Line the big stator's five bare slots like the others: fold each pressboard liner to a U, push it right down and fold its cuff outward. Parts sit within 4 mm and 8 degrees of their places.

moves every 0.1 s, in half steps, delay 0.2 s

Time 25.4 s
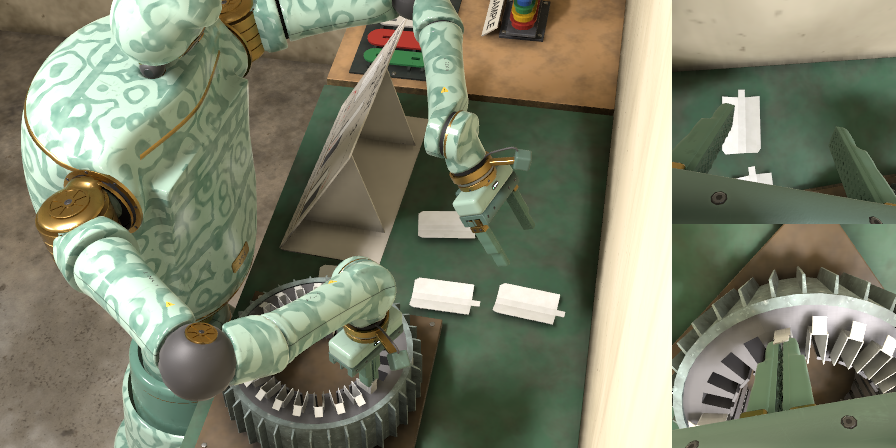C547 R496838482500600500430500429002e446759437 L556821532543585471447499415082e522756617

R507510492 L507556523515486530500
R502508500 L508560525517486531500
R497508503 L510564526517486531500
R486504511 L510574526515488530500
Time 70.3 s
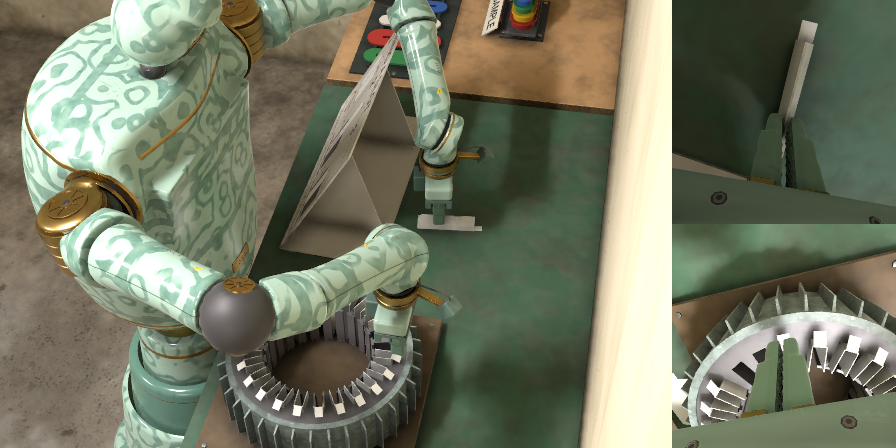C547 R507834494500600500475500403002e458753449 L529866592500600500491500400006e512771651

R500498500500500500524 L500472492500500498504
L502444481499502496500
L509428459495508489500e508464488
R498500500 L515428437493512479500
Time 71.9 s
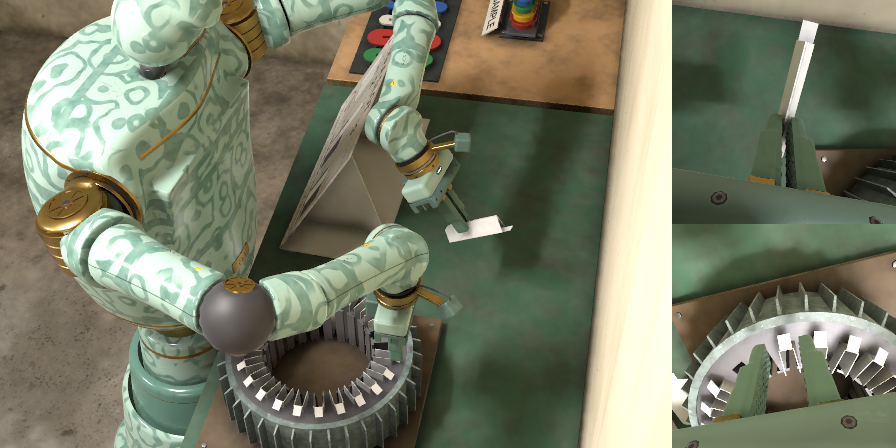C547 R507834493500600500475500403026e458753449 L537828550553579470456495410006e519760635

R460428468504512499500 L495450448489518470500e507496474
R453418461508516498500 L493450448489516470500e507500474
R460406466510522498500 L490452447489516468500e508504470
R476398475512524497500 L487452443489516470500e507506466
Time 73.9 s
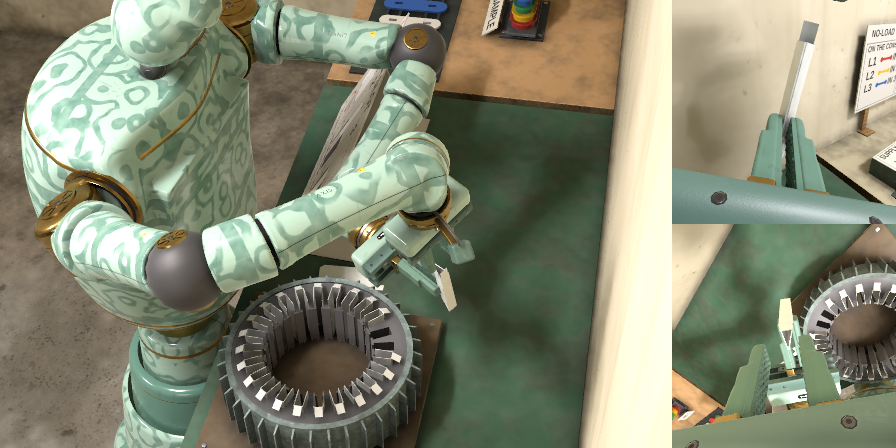C547 R521771484515596522426526438026e446730447 L523797492565503424426526438006e520766592

R500516502502510502500
R503534503503518505497
R505544505503514503500
R506542509
R502530510
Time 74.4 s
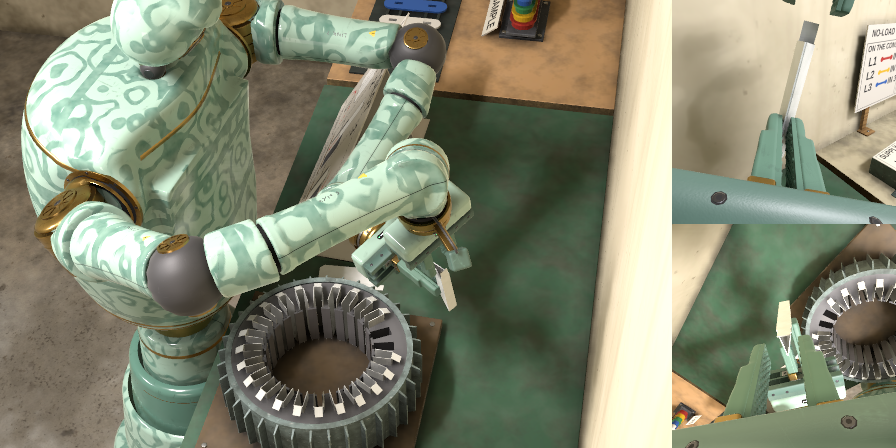C547 R522775484515596523422525443023e447732447 L523797492565503424426526438006e520766592

R501518506
hold
hold
R498500500500500500497
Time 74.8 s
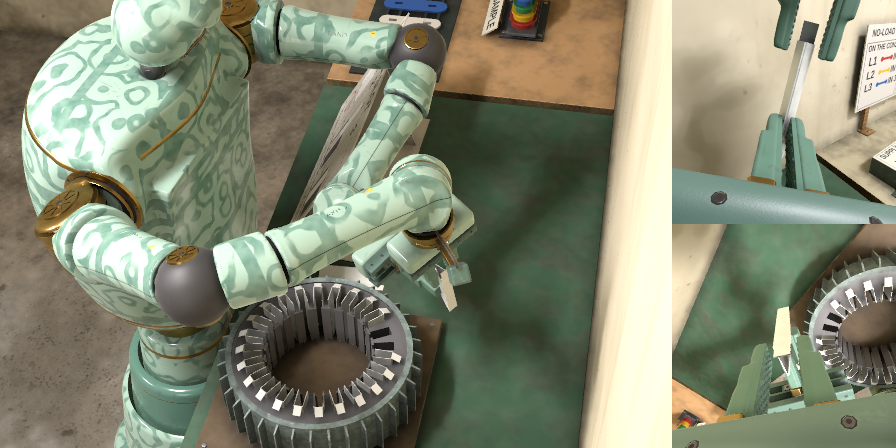C547 R523782485515596523420526445023e448735446 L523797492565503424426526438006e520766592

hold
hold
R498498500500500500497
hold
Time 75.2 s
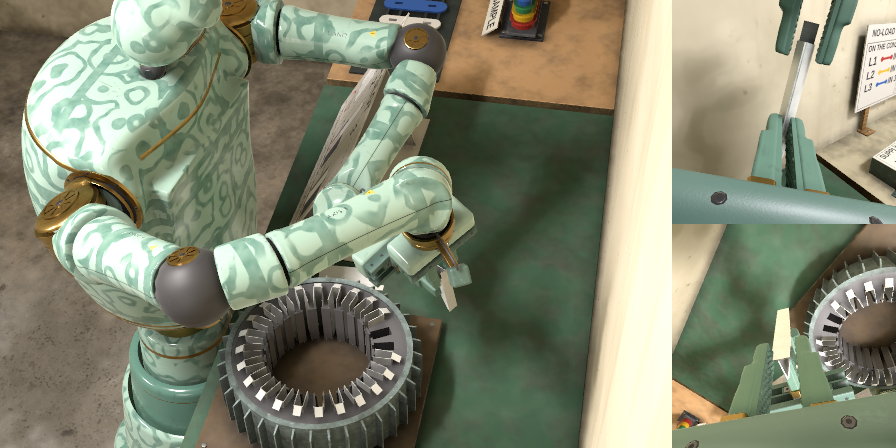C547 R523782485515596523420526445020e448735446 L523797492565503424426526438006e520766592

R498498502500500500497
hold
R500500502500500500497
R500500500
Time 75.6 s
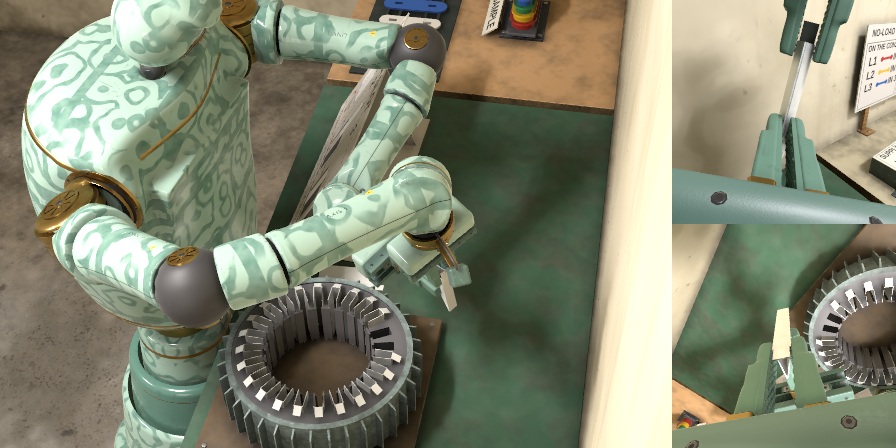C547 R523782485515596523420526445014e448735446 L523797492565503424426526438006e520766592

hold
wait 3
L498498500500500500540
L498498500500500500540
L498498500500500500533
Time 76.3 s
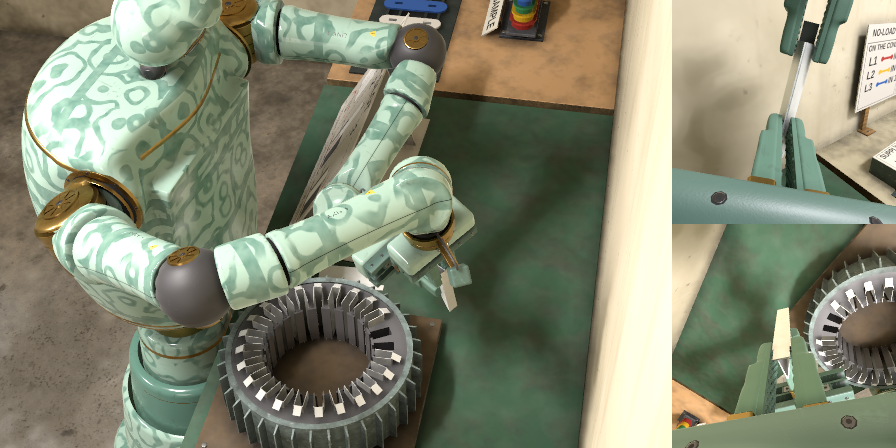C547 R523782485515596523420525445014e448735446 L523797492565504424426526438006e520766592

hold
hold
hold
L490500512
L475500528
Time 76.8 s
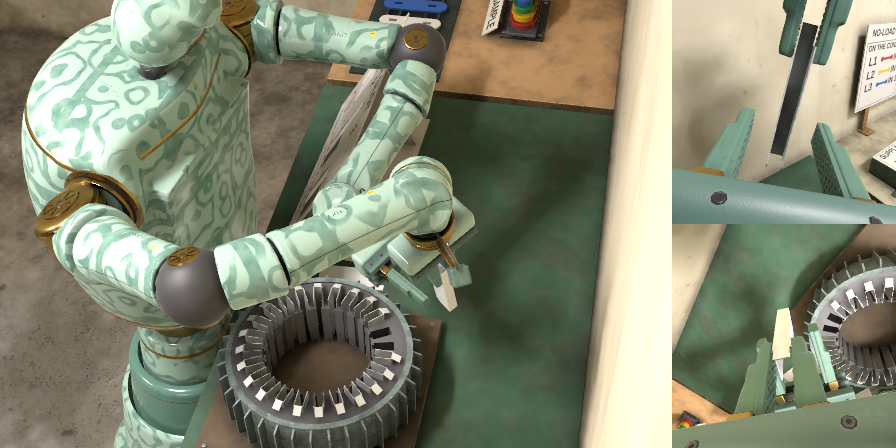C547 R523782485515596523420525445014e448735446 L523796492565504424426526438050e520766592

L480496541500500500497e506504527
L503494549501498504500e509488541
L536494543505496511500e510470553
L569496534507494523500e506454556
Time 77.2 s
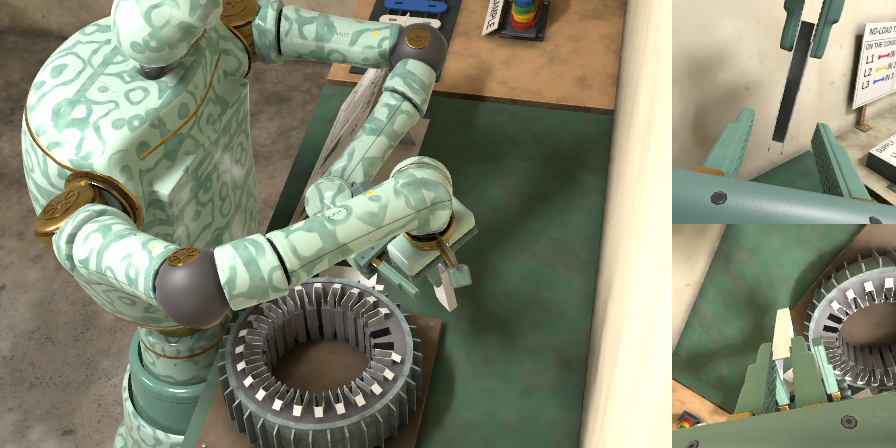C547 R523782485515596523420526445014e448735446 L519796497565504424426526438050e521768595

L585498524511492530500e503442553
L582500517512492534500e498444539
L573504517512492536497e495448532
L562512523512492536500
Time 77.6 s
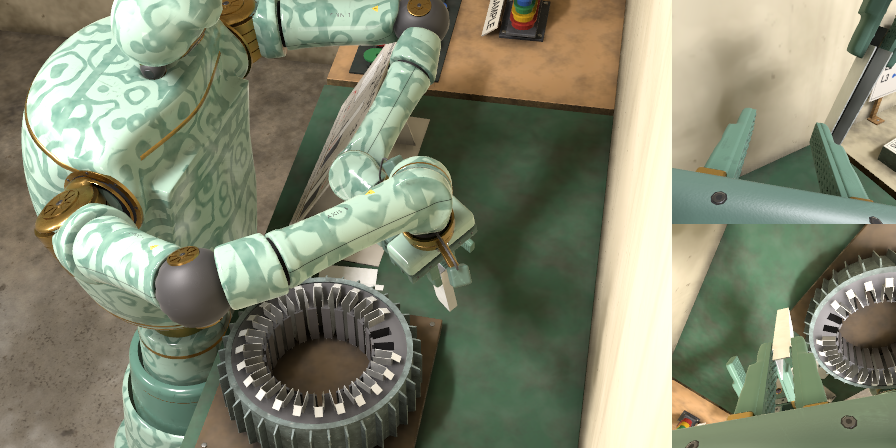C547 R523782486515596523420526445014e448735446 L532796504566517427425518436047e522759606

L546524531512492534497
L527536537512492534500
R493506506498494500500 L507544539512492534497
R482522512495486497500 L491548541512492534500e495478513
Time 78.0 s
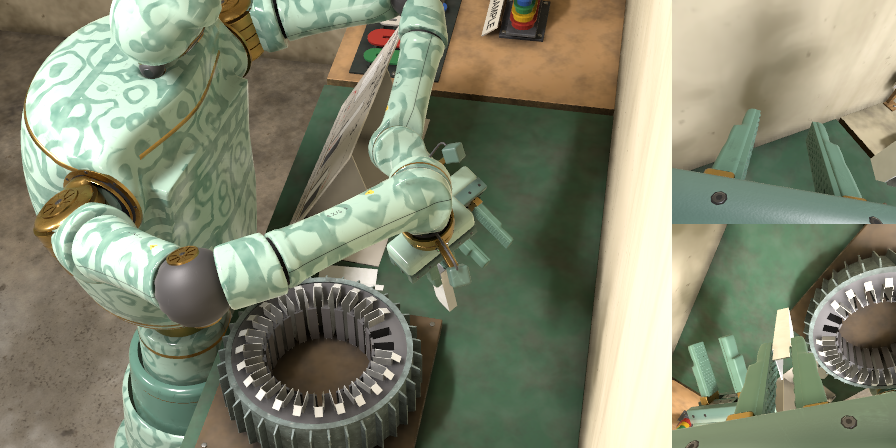C547 R523782485515596523420526445014e448735446 L545799509563540434426504433041e521751613

R473534518491480496500 L478546538514492534497e495480507
R469538519489474494500 L471546535514492534500e497482505
R471536517486470493500 L469544534512492534497
R471536517486468493500 L466542532512492534500
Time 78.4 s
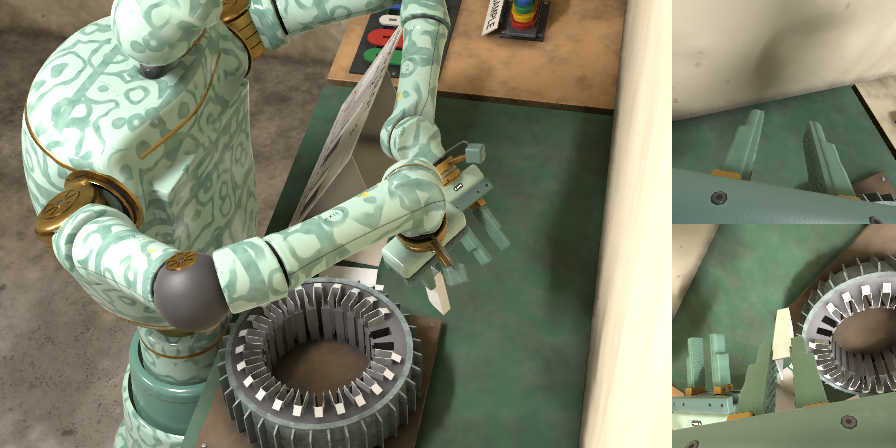C547 R520787488515597520426524437014e447736444 L545809517554561442431492428035e521747616

R473534516486468493500 L464542531514492536497
R474532514488468492500 L461542529514492536500
R474530512489470494500 L461540529512492534497
R474530514487470495500 L459538529512492534500
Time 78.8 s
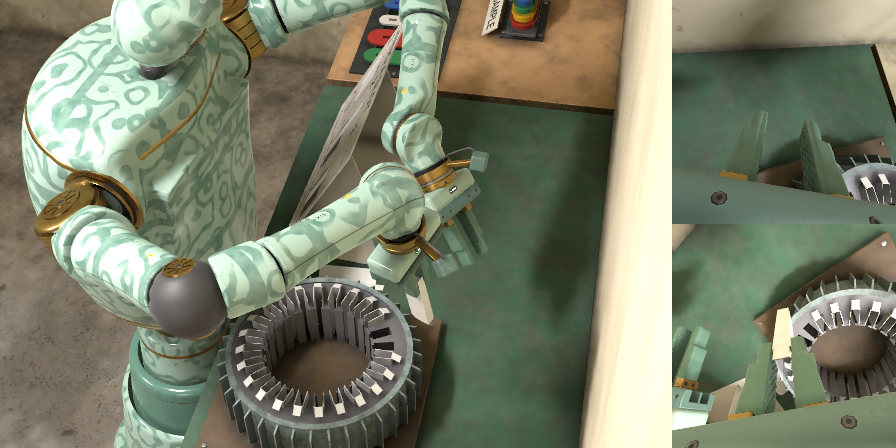C547 R515794491516598515441521422014e446737443 L539817524542575449438483424029e520745617

R474530514486468493500 L459538529512492534497
R475530516486468493500 L457538530514492534500
R473530516486470493500 L457538530514492534497
R471530519486470493500 L457538530512492534500
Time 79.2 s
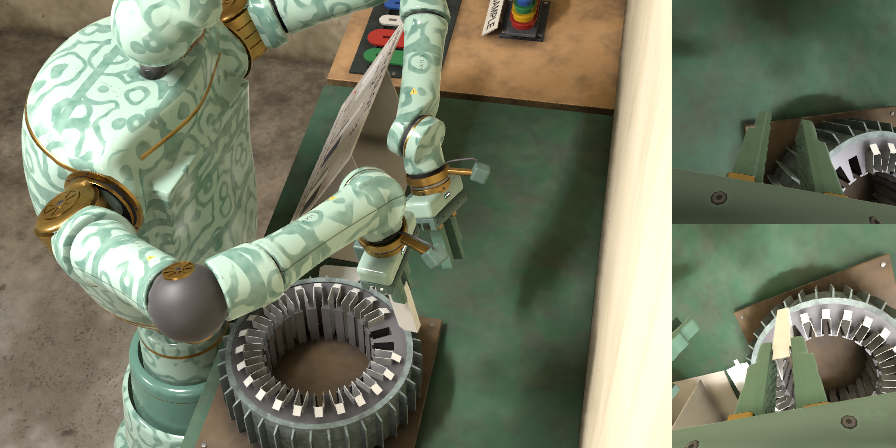C547 R509802494518598508465514407014e446738442 L529827531521589460449475417023e520745618

R470534523487468495500 L456538530512492534497
R470538529487468495500 L454538531512492534500
R473542524490476494500 L457534528511492530497
R482542518495484497500 L466526524508494525500
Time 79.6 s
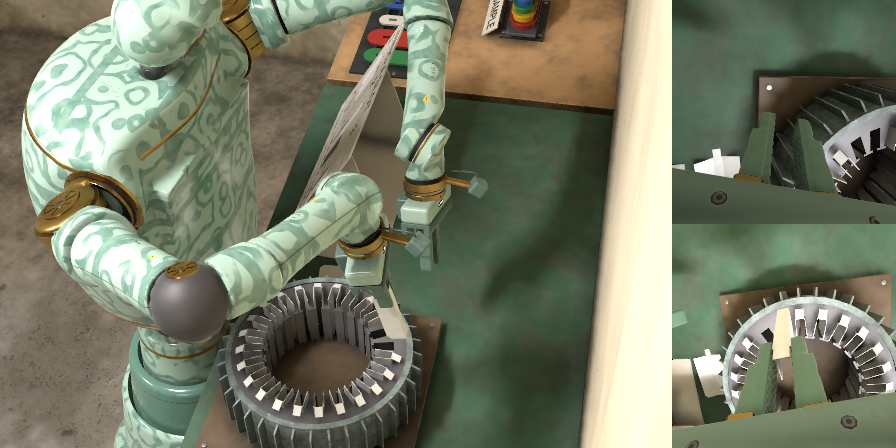C547 R503809498522598502488505401014e447738443 L520835537500595469462471412017e521748618

R492532508498494498500 L479516515505496515497
R497514503 L489506506
R498502500500500500500 L495500503500500502497
R498498500 L498498500
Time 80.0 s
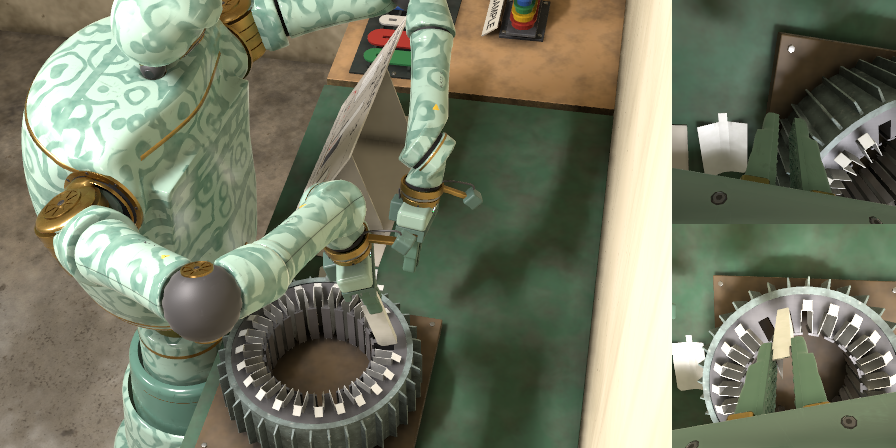C547 R500817502524597500501500400014e449741444 L513841542485595474471471409011e521753620

L500500500500500500497
R496504499
R489512498500500498500 L500500500500500500506
R489514498 L498498500
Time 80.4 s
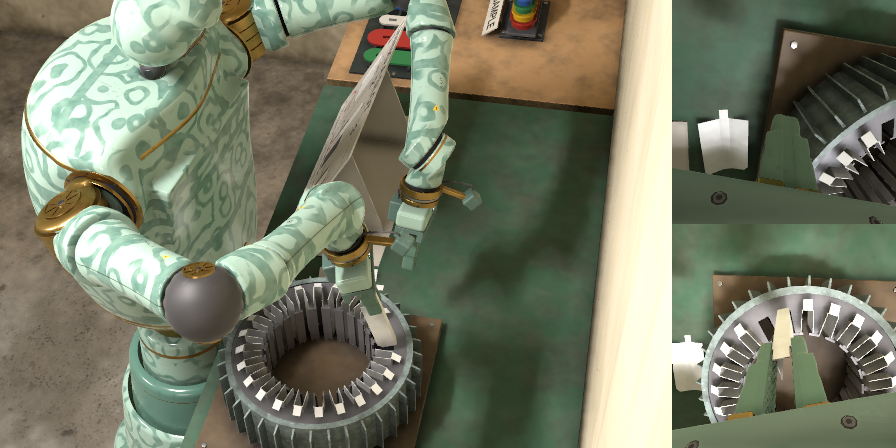C547 R499818502524597500501500400014e450741444 L512841542484595474472471409000e521753620

R496512501500500502500
R506508501500500508500
R515506501500500518500
R521506502500500527500
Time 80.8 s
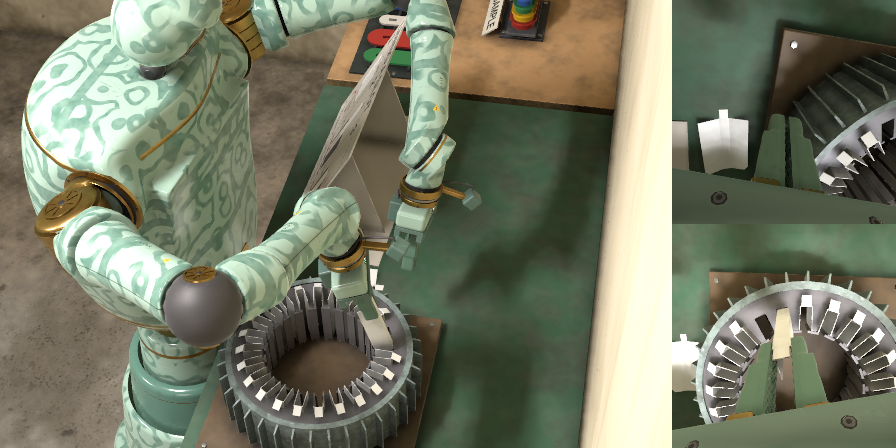C547 R498820502524597500501500400014e450742444 L512841542484595474472471409002e521753620

R525508501499500531500
R521508502499500525500
R508504500501500512500
R500500500
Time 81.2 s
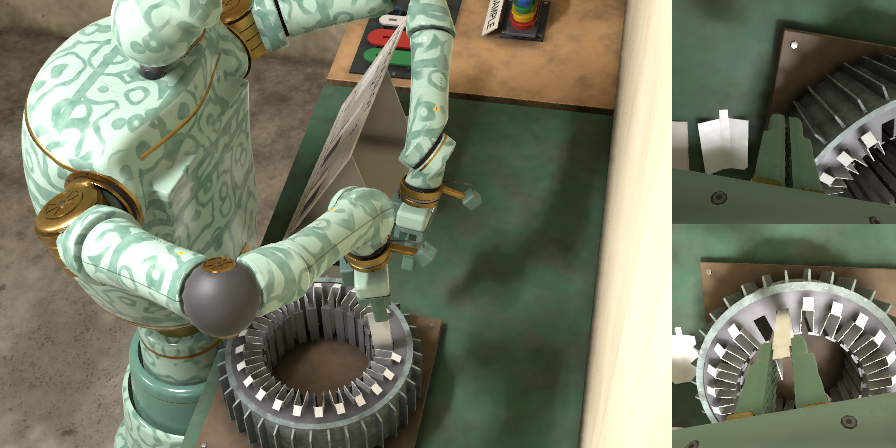C547 R502822502507600500501500400014e455743449 L513841542484595474472471409002e521753620

hold
hold
R500522500
R500546500
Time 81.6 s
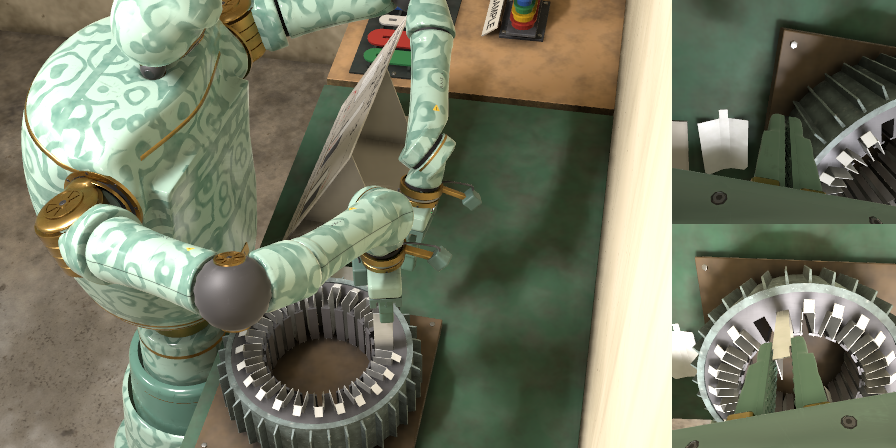C547 R503822502501600500501500400014e457744451 L512841542484595474472471409002e521753620

R500564500
R500568500
R498550500
R498528500500500500508
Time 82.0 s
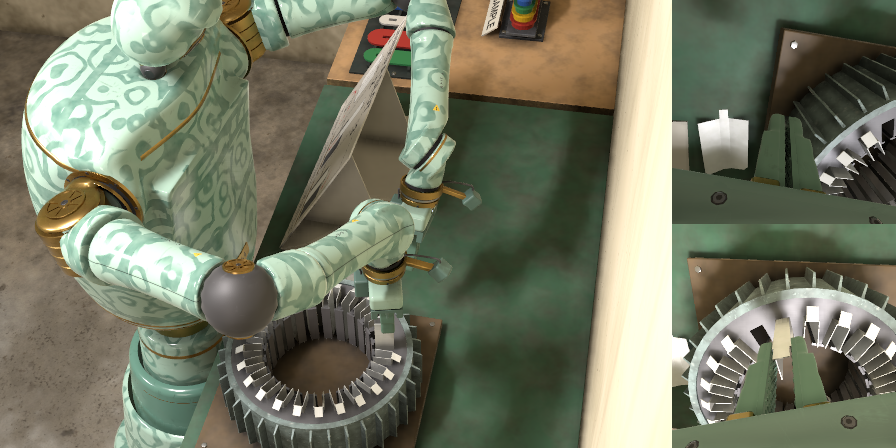C547 R504831502501600500501500400014e459749451 L513841542484595474472471409002e521753620

hold
hold
hold
R500500500
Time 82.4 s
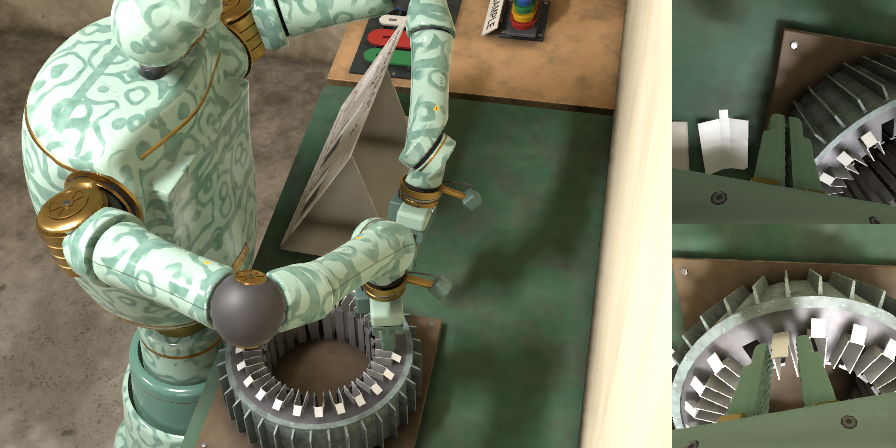C547 R504839502501600500501500400022e461754452 L513841542484595474472471409002e521753620

hold
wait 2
R488486501
R480474500500500502500
R484478500
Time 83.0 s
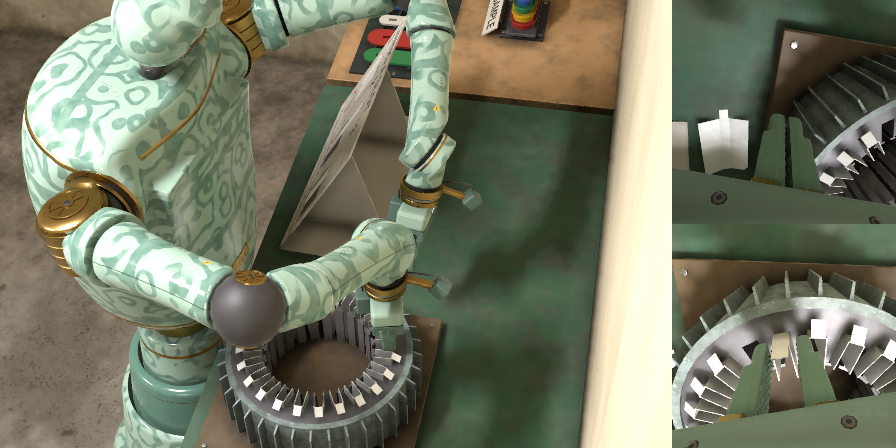C547 R503839502501600500501500400022e461754452 L513841542484595474472471409002e521753620

R492490500
R498496500
hold
hold
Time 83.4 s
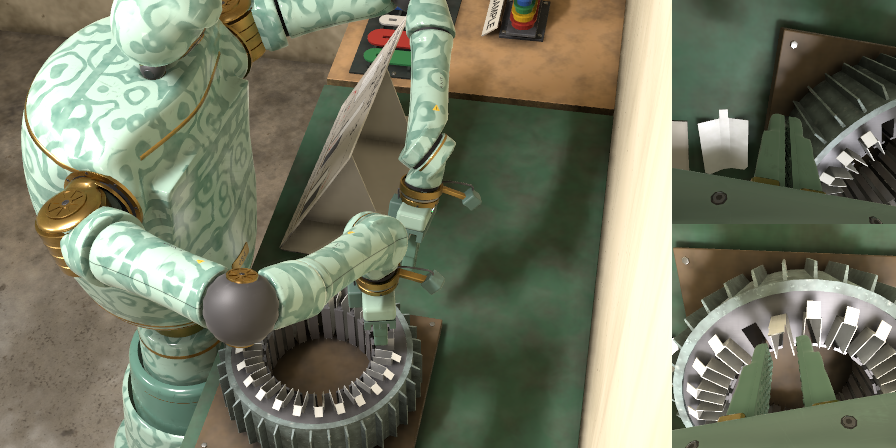C547 R501835502500600500501500400022e459751450 L512841542484595474472471409002e521753620

R498500500500500500484
hold
hold
hold
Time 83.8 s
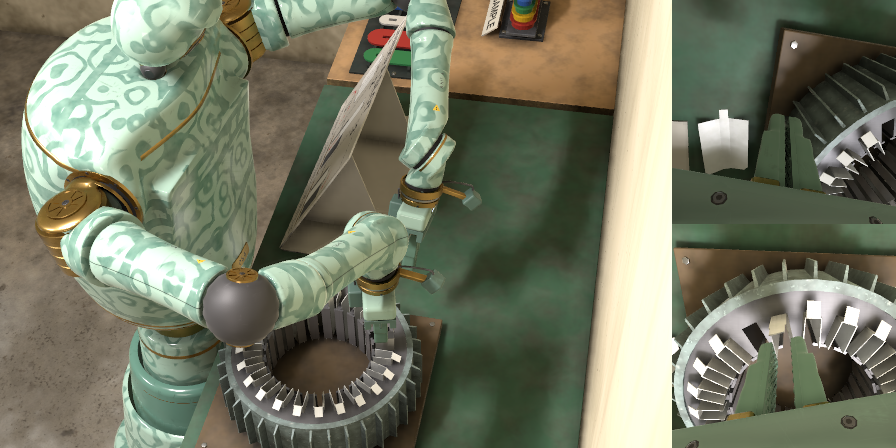C547 R501835502500600500501500400002e459751451 L512841542484595474472471409002e521753620

R498502500 L500502502
R498514500 L510516508503500505500
R498524500 L516532515505498511500
R500524500 L490542521506496519500e503530497
R498516502 L456544524508494525500
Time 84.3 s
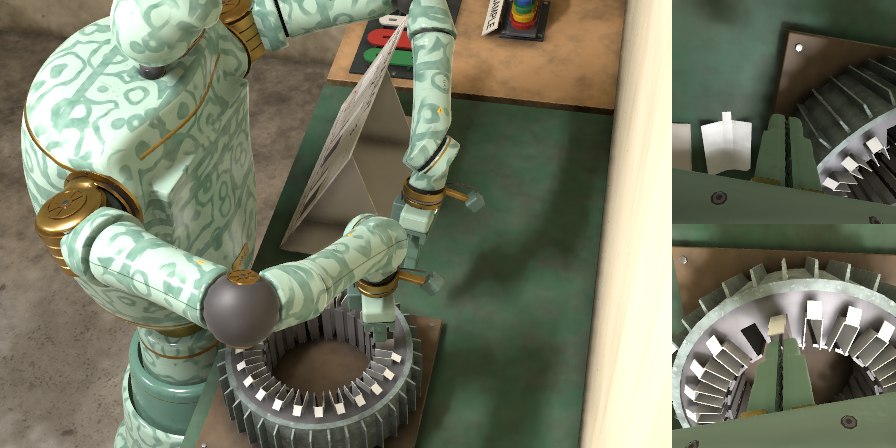C547 R500837502500600500501500400002e459752451 L514843543481595476472471408002e522755620

L438538524510494526500
R498506500 L432530527510494526500
R502498502 L430518536508494525500
R506492501 L431512542507494521500
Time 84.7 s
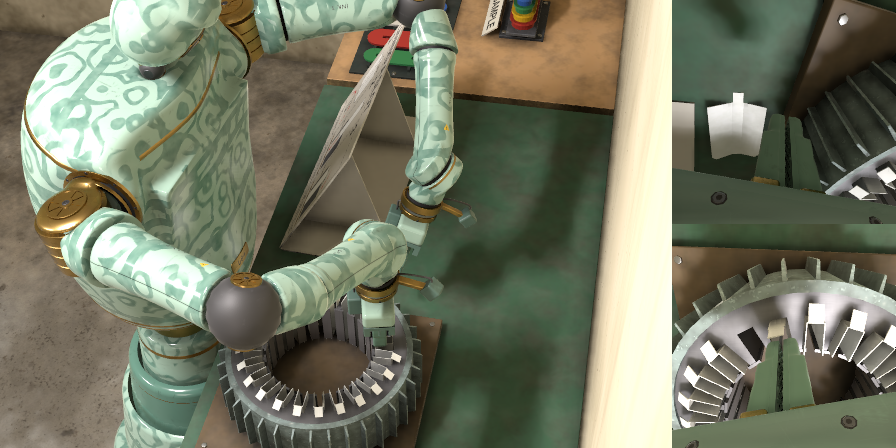C547 R500839502500600500501500400002e460754451 L506851548467592480480473406002e522761620

R521490502500500500500 L452518533505496513500
R531494501 L477524517
R535502500 L493518506
R531506499 Le499512504
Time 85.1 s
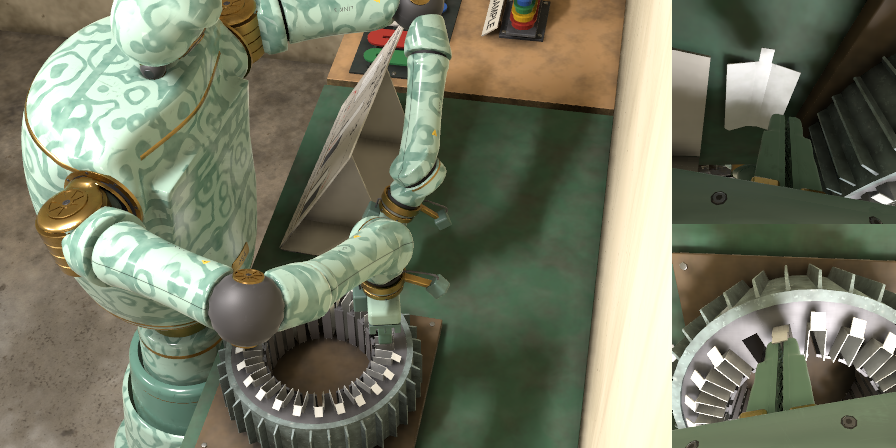C547 R503838502500600500501500400002e460753452 L493856556455588483488475404002e522765624

R520508500
R511508502 L498500500
R502510502 L498500500
R494508499
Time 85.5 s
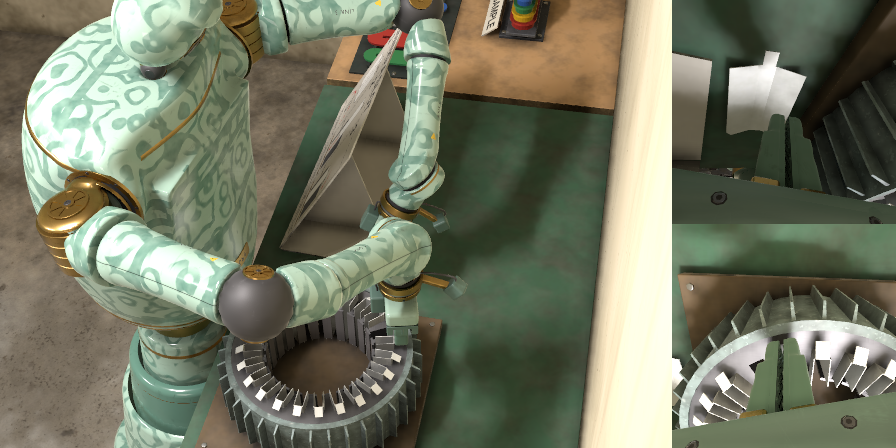C547 R509839502500600500501500400002e463755455 L493858556455587483488475404002e522768625

R481504498
R471500498
R476498501
R480504502
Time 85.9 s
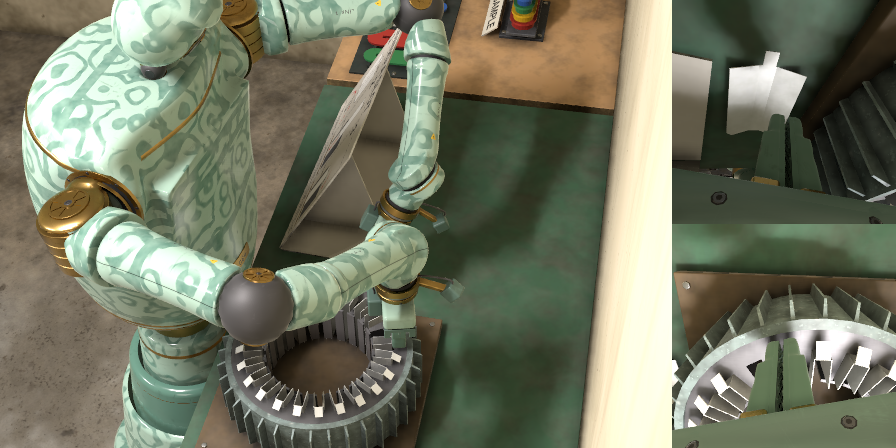C547 R508841502500600500501500400002e463756454 L492858556455587483488475404002e522768625

R494504501
R506502501
R510490500
R508480500
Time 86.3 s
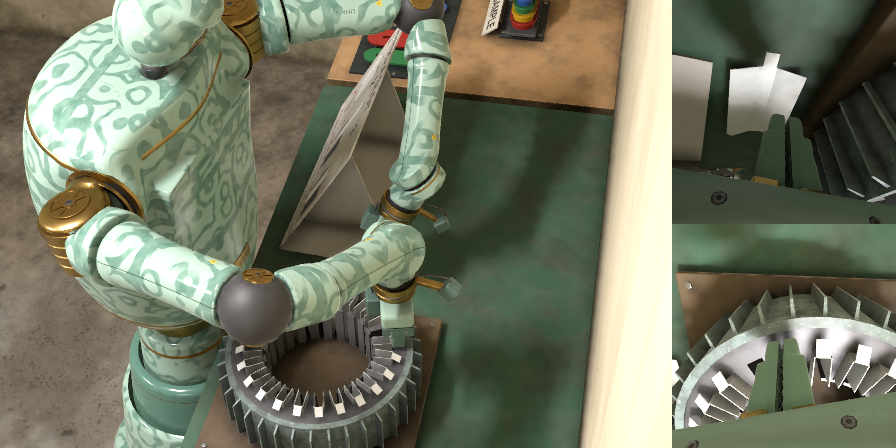C547 R508840502502600500501500400002e462755454 L493858556454587483488475404002e522768625

R484486502
R461498500
R471506498
R496508499
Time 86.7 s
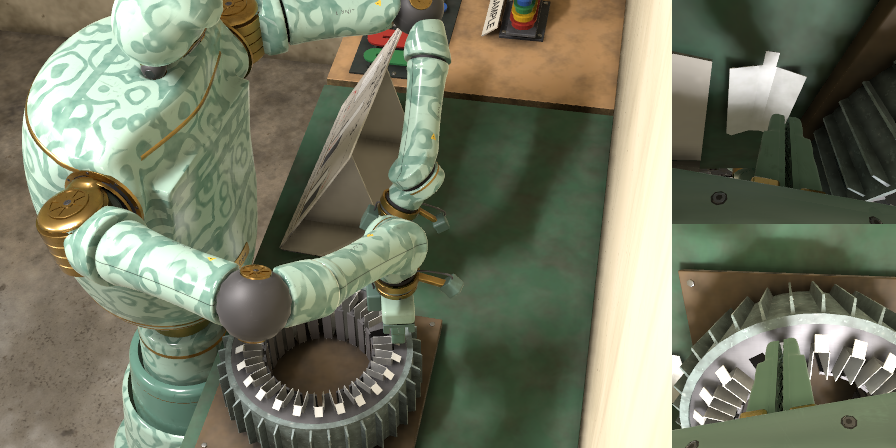C547 R506838502500600500501500400002e462754454 L492858556455587483488475404002e522768625

R511506502
R515498503
R518480500
R518464500
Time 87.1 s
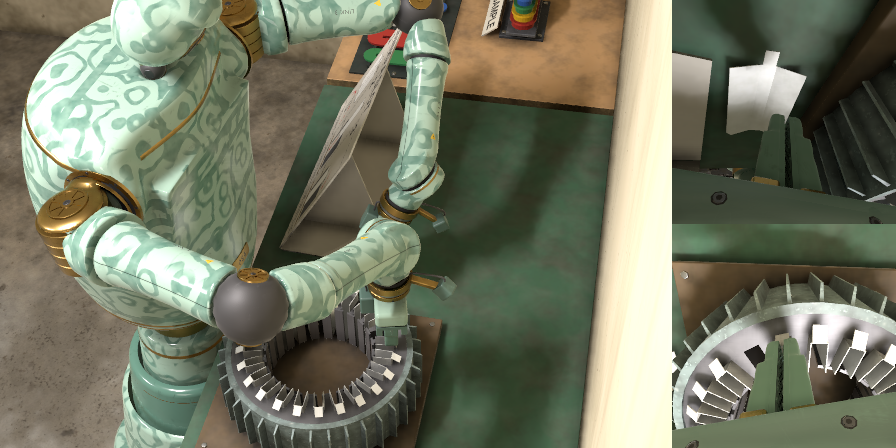C547 R505839502500600500501500400002e461754453 L492858556455587483488475404002e522768625

R512470499
R502488502
hold
hold
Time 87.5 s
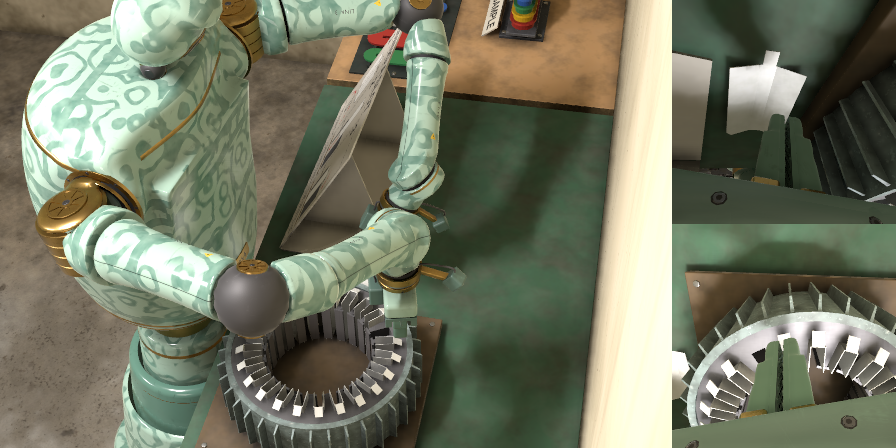C547 R508834502500600500501500400002e462752454 L492858556455587483488475404002e522768625

hold
L499530504
L497560507
R500500500 L497558505
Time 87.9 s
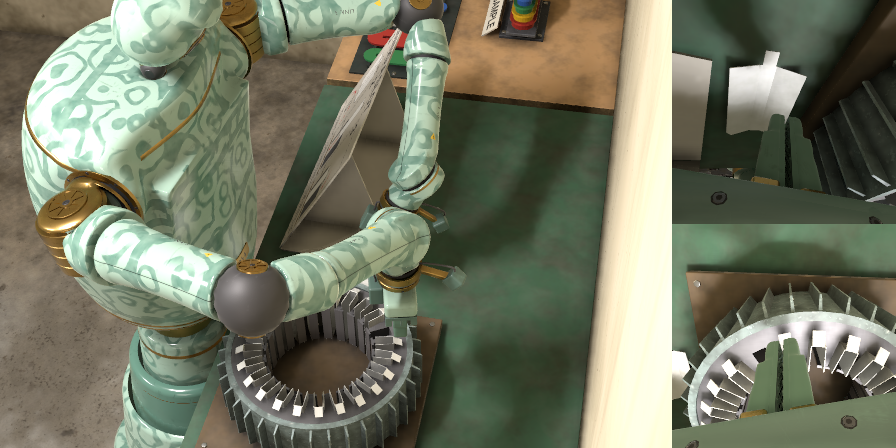C547 R508834502500600500501500400002e462752454 L492858556455587483488475404002e522768625

L498536500
L500520500
L502514500500500500500
L512508499
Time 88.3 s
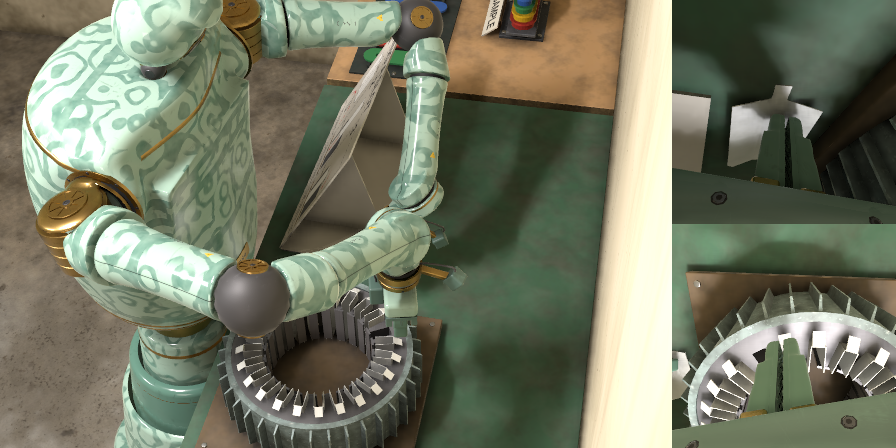C547 R508834502500600500501500400002e462752454 L492868557454587483488475404002e521775623

L526506496
L547506492
L561506491
L496502499500500500500
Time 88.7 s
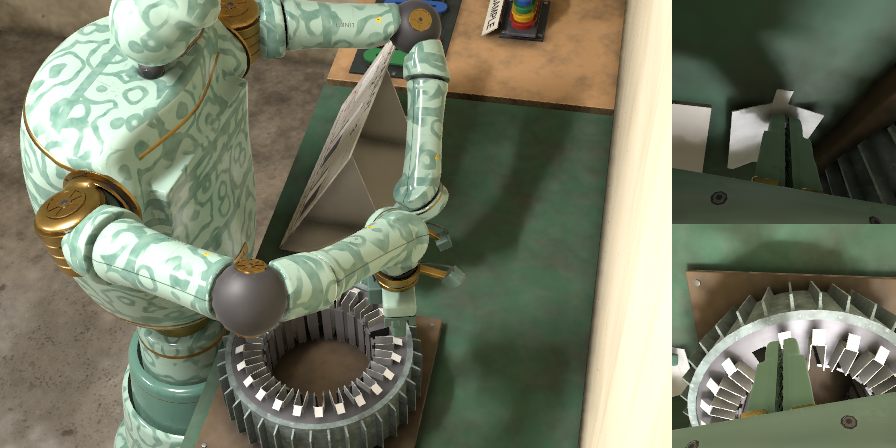C547 R508834502500600500501500400002e462752454 L494869556453587484488475404002e521777623

hold
hold
hold
hold
hold
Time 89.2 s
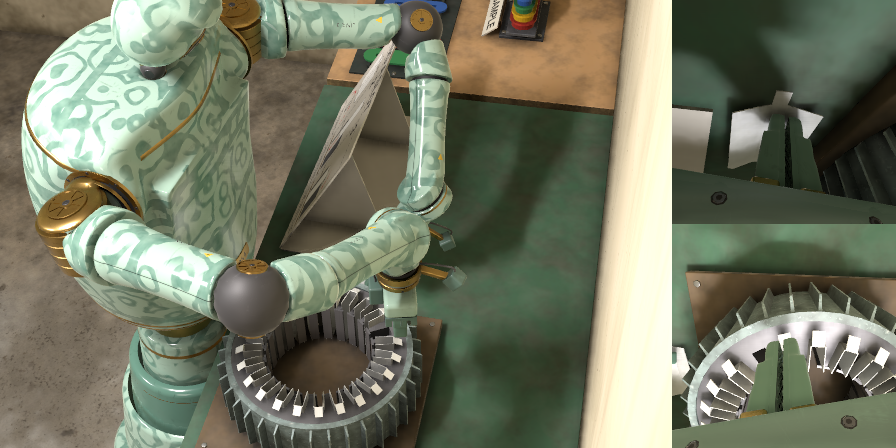C547 R508834502500600500501500400002e462752454 L495869556453587484488476404002e521777623

L500504500
L508504498
L520502498
L536502496
L500500500500500500500
hold
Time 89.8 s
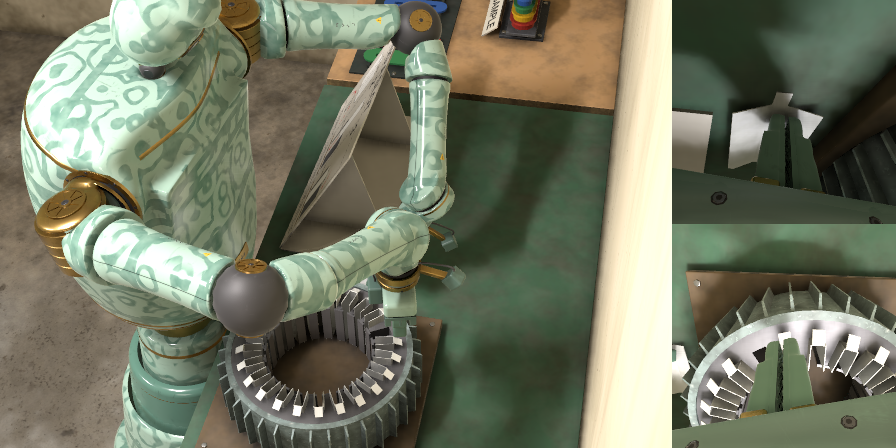C547 R508834502500600500501500400002e462752454 L496869556453587484488475404002e521777622

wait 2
L500500500
hold
L496498501
L490494502
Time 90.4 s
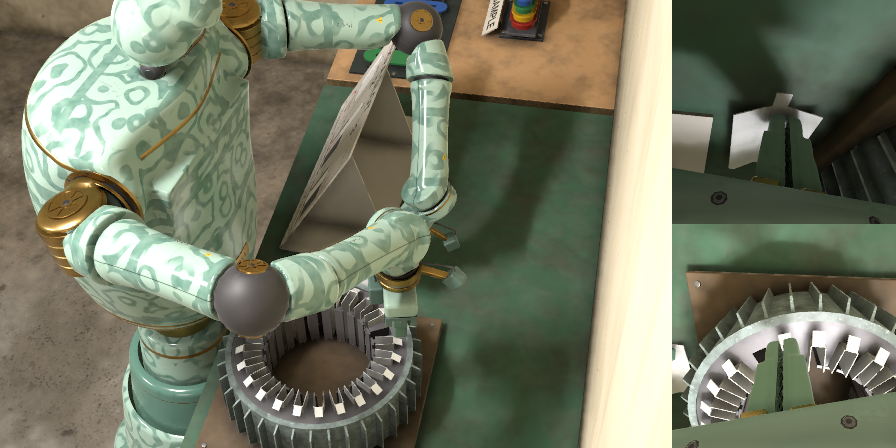C547 R508834502500600500501500400002e462752454 L497869556453587484488475404002e521777622

L478494503
L466498505
L470502505
L486506501
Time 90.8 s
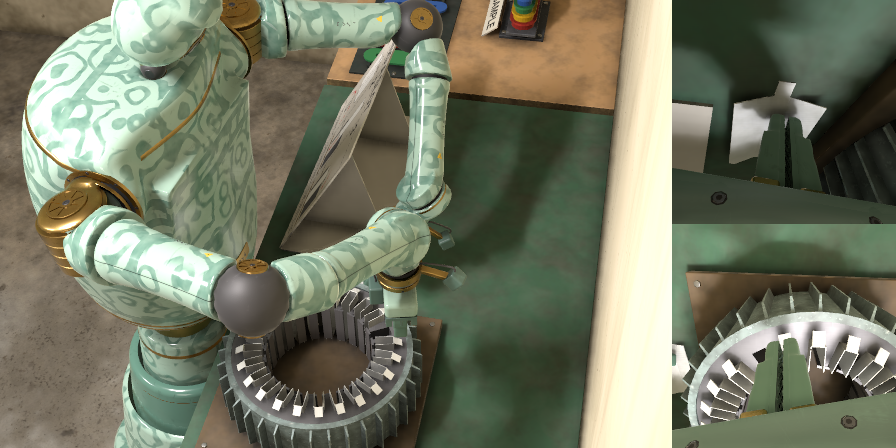C547 R508834502500600500501500400002e462752454 L493868557453587484488475404002e521776623

L500506500
L506502499
L510502500
L514502499
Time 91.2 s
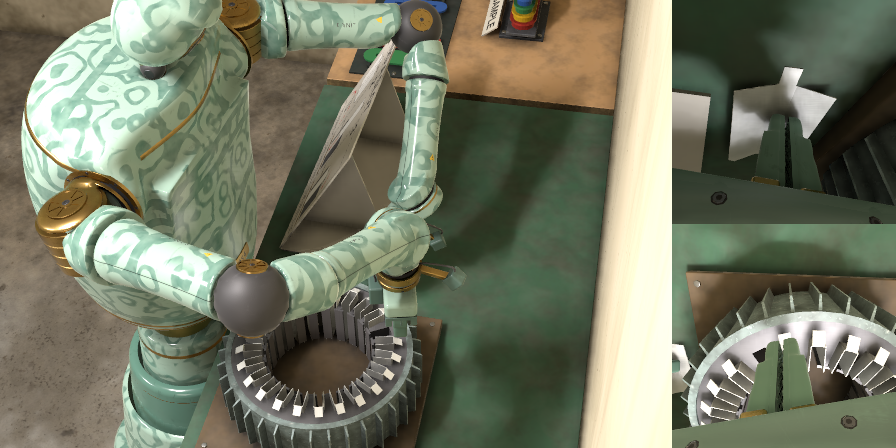C547 R508834502500600500501500400002e462752454 L491869557453587484488475404002e521777623

L518502498
L522502497
L524502499
L524502499
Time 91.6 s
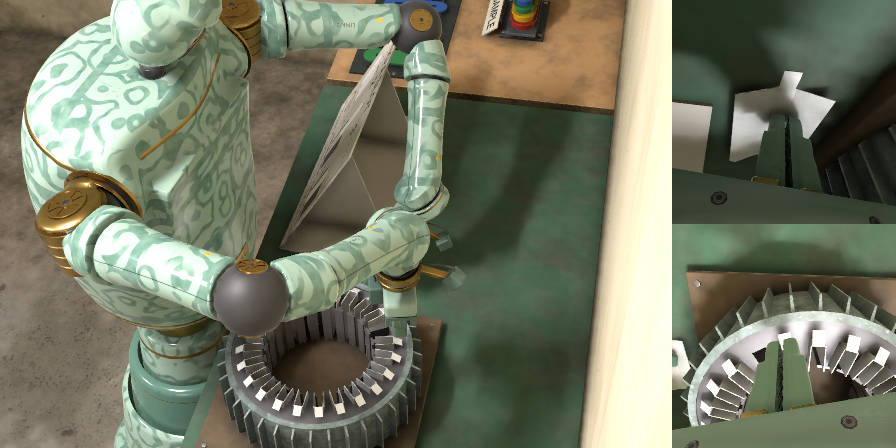C547 R508834502500600500501500400002e462752454 L493869557452586484488475404002e521777623

L524502499
L524502497
L526500498
L526500498
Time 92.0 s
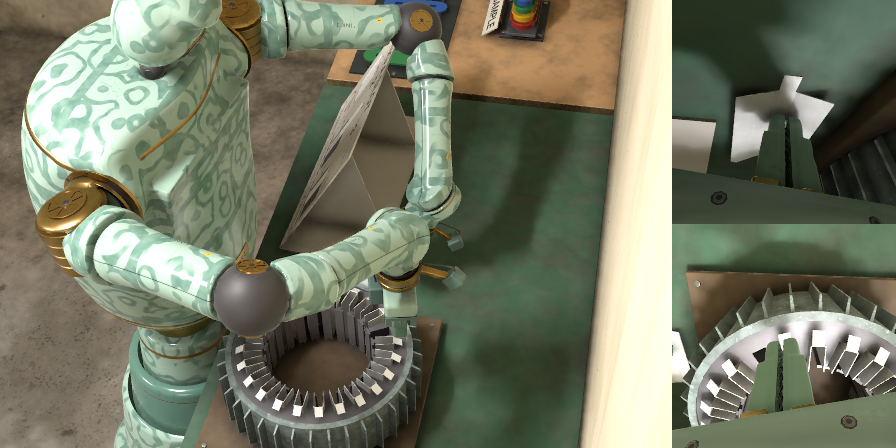C547 R508834502500600500501500400002e462752454 L499869556452586484488475404002e521778623

L526502498
L524502497
L524502497
L524502497
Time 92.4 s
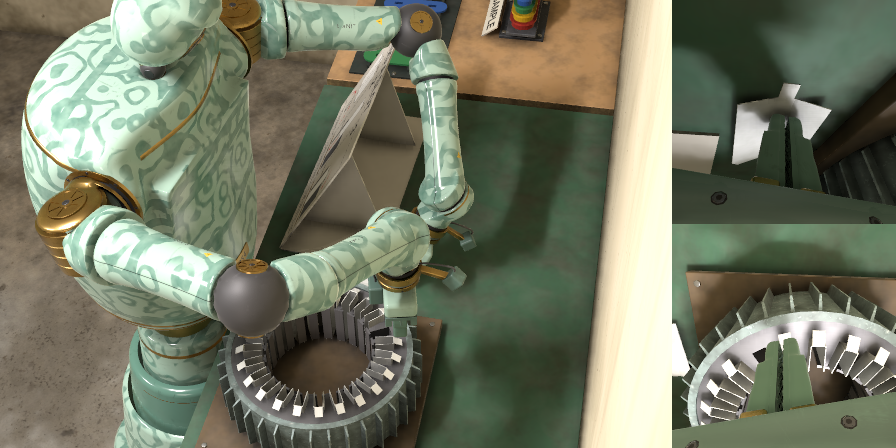C547 R508834502500600500501500400002e462752454 L504869556452586484488476404002e521778622

L524502499
L524502499
L524500499
L522500499
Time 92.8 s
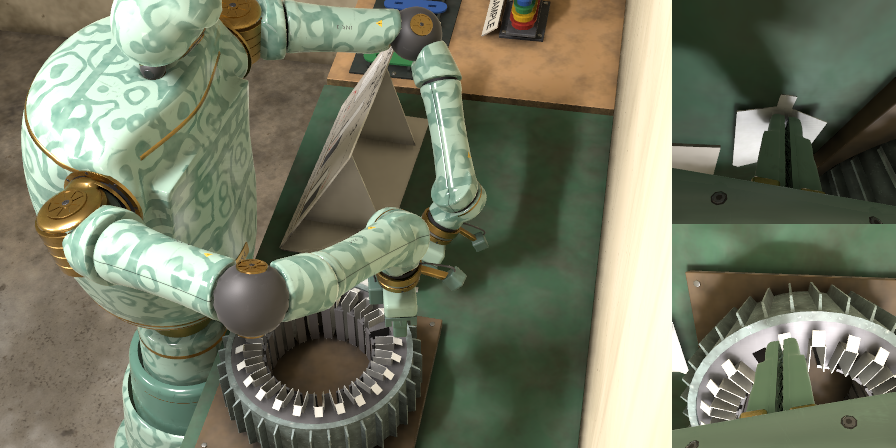C547 R508834502500600500501500400002e462752454 L510869555453586484488475404002e521779621

L524502499
L524500497
L524500497
L524500497
